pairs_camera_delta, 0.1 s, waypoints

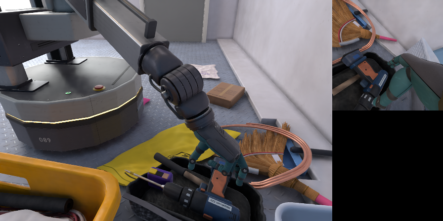R 119 148 474, -12 91 40, 95 22 -21, 93, tips 15 -10 122, 24 103 119, 6 105 123, -9 31 78, -18 32 71. Camera 559, -1 -86 -50

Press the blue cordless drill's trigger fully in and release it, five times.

position x=+22 y=+39 z=+38 rotation rx=+0.7 ry=-0.1 rz=+0.1 thumb thumb_x=+0 thumb_y=+0 thumb_z=+0 index index_x=+0 index_y=+0 index_z=+0 middle middle_x=-1 middle_y=+0 middle_z=+0 ring ring_x=+0 ring_y=+0 ring_z=+0 little little_x=+0 little_y=+0 little_z=+0
